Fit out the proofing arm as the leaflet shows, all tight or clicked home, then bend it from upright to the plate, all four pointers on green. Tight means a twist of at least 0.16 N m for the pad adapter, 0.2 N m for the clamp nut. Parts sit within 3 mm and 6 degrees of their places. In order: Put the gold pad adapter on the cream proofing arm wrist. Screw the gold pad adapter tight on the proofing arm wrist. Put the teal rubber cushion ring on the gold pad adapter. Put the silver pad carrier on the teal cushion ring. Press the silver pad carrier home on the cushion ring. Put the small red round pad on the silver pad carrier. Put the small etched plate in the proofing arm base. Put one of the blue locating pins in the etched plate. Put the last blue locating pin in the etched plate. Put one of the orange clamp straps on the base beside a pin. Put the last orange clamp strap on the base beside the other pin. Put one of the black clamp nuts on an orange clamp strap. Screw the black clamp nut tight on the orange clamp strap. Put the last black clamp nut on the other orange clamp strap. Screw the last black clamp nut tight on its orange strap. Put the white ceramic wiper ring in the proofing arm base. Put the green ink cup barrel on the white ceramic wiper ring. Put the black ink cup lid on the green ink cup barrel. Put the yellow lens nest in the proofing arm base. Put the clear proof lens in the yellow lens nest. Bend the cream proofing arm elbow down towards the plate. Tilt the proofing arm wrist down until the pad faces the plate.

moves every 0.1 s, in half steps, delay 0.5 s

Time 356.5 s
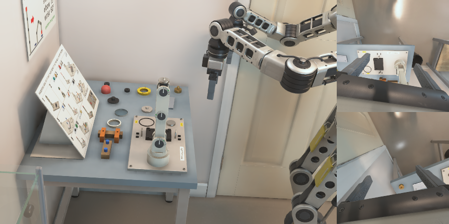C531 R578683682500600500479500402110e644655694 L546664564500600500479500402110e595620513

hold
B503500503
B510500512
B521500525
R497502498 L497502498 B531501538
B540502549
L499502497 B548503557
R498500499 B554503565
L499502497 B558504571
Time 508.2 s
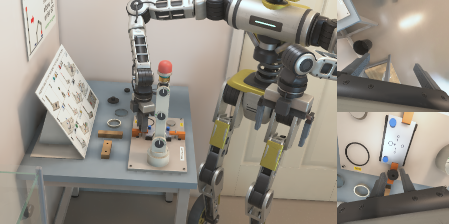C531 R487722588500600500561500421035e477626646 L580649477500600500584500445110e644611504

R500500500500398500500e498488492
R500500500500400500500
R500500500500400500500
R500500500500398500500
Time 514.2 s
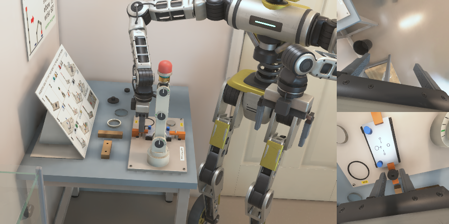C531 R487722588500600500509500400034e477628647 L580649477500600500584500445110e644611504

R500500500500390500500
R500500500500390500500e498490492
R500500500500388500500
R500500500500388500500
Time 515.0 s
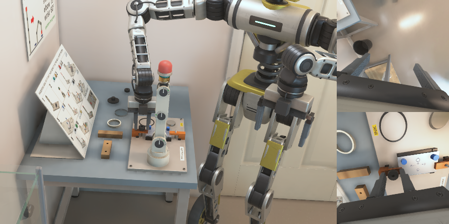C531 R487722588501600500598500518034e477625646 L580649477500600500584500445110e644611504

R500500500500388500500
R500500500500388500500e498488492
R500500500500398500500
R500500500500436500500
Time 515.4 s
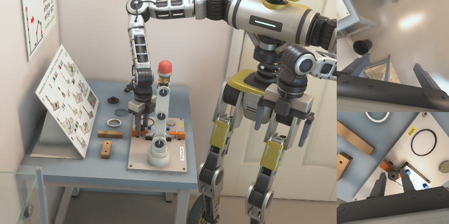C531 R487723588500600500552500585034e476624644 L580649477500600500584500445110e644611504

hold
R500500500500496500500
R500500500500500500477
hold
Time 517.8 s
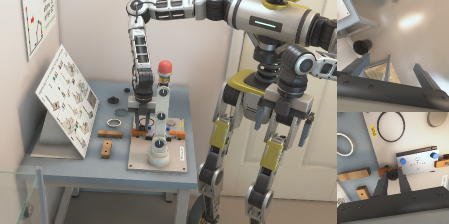C531 R487723588500600500599500483025e477627646 L580649477500600500584500445110e644611504

R498498499500610500500
R498498499500610500500
R498498499500612500500
R497498501500612500500
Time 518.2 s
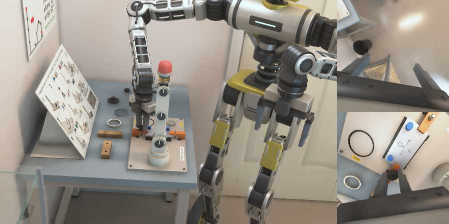C531 R487723588500600500562500422025e477627647 L580649477500600500584500445110e644611504

R497498501500602500500e501500503
R497498501500564500500
hold
hold
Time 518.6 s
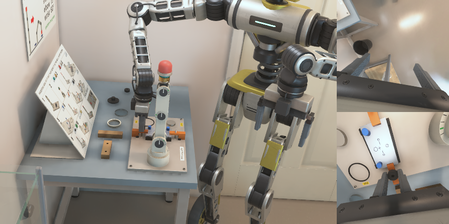C531 R487723588500600500473500404025e478629648 L580649477500600500584500445110e644611504

hold
R497498501502500501514
R497498501502500501510
R500498500500500500500
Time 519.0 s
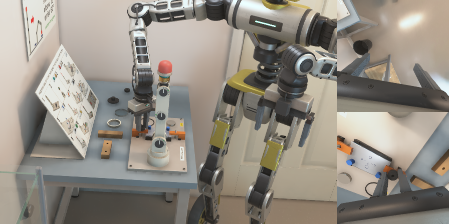C531 R487723588500600500424500435025e478630648 L580649477500600500584500445110e644611504

hold
R502500501500474500500
R502500501500430500500
R500500500500400500500
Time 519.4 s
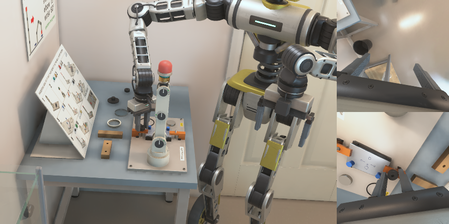C531 R487723588500600500423500436039e478630648 L580649477500600500584500445110e644611504

R500502500500390500500
R500502500500390500500e497490494
R500500500500390500500
R501498498500388500500
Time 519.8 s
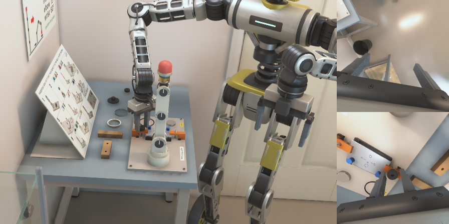C531 R487722588500600500441500419035e478629648 L580649477500600500584500445110e644611504

R500500500500388500500
R500500500500390500500e497490494
R500500500500390500500
R500500500500390500500
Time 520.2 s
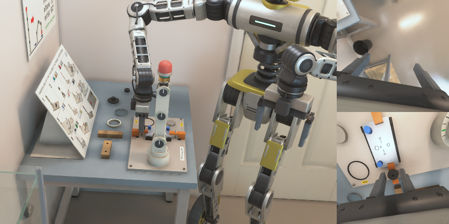C531 R487723588500600500519500402035e477628647 L580649477500600500584500445110e644611504

R499500502500390500500
R500500500500390500500e498490492
R500500500500390500500
R500500500502388501500
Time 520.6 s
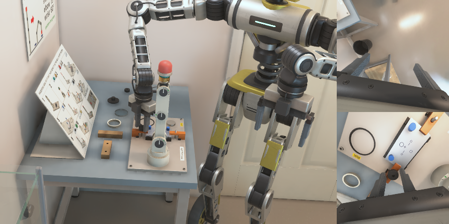C531 R487722588500600499586500449035e477626646 L580649477500600500584500445110e644611504

R500500500500388500500
R500500500500390500500e498490492
R500500500500390500500
R501500498500390500500
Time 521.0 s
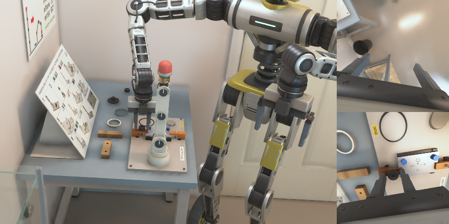C531 R487722588501600500598500519035e477625646 L580649477500600500584500445110e644611504

R500500500500390500500
R499500502500388500500e499490495
R500500500500388500500
R499500497500414500500
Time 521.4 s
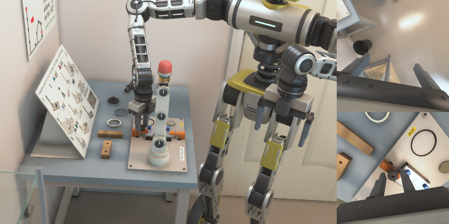C531 R487723588500600500552500585035e476624644 L580649477500600500584500445110e644611504

R500500500500460500500
hold
hold
R500500500500500500477
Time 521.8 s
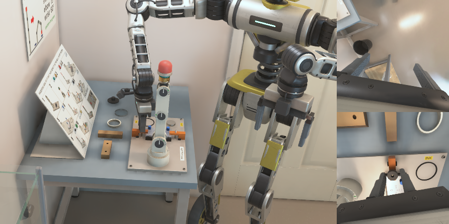C531 R487722588500600501461500592035e476622642 L580649477500600500584500445110e644611504

hold
hold
hold
R500500500500526500500
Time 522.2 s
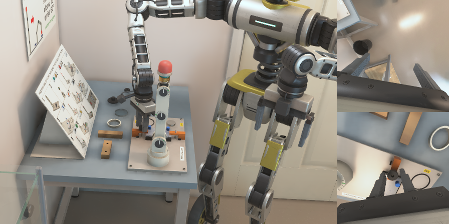C531 R487722588500600501446500584035e476622642 L580649477500600500584500445110e644611504

R500500500500570500500
R500500500500600500500e500500504
R500500500500608500500
R500500500500610500500
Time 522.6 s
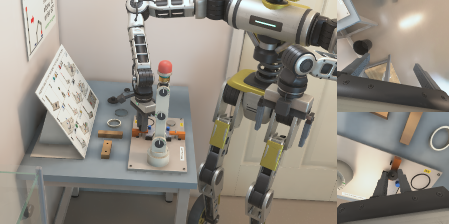C531 R487722588500600500445500584025e476622642 L580649477500600500584500445110e644611504

R500500500500610500500
R500500500500610500500
R500500500500612500500e501504503
R500500500500612500500
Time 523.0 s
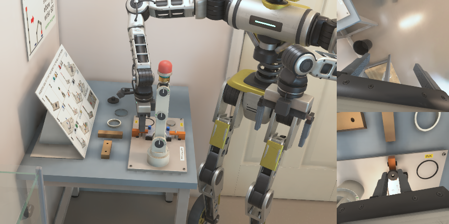C531 R487723588500600500507500600025e476623643 L580649477500600500584500445110e644611504

R500500500500610500500
R498500499500610500500
R498500499500612500500
R498500499500612500500e501502503
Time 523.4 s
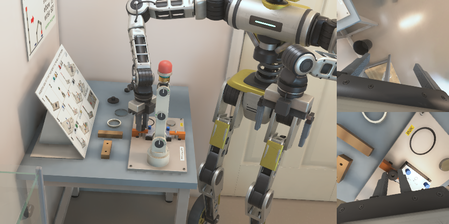C531 R487723588500600500579500561025e476624645 L580649477500600500584500445110e644611504

R498500499500610500500
R498500499500610500500
R498500499500612500500
R498498499500612500500e501504503
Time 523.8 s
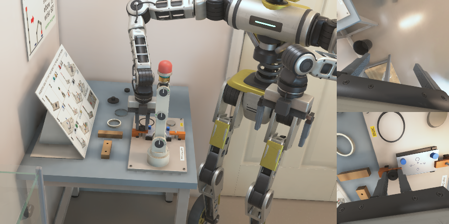C531 R487723588500600500600500493025e477626646 L580649477500600500584500445110e644611504

R498498499500610500500
R498498499500610500500
R497498501500612500500
R497498501500612500500e501500503
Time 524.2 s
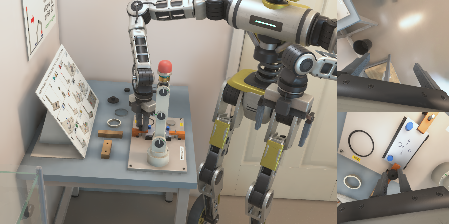C531 R487723588500600500562500422025e477627647 L580649477500600500584500445110e644611504

R497498501502610501500
R497498501502586501500
R497498501500542500500
hold
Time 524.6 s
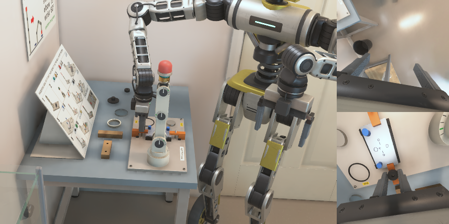C531 R487723588500600500484500401025e478629648 L580649477500600500584500445110e644611504

hold
R497498501502500501514
R497498501502500501510
hold
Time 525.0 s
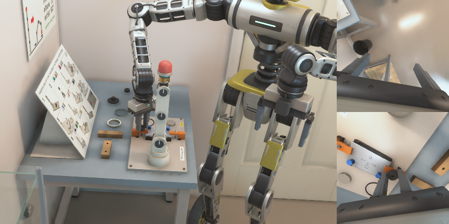C531 R487723588500600500424500435025e478630648 L580649477500600500584500445110e644611504

hold
R502502501500492500500
R502500501500452500500
R502500501500412500500
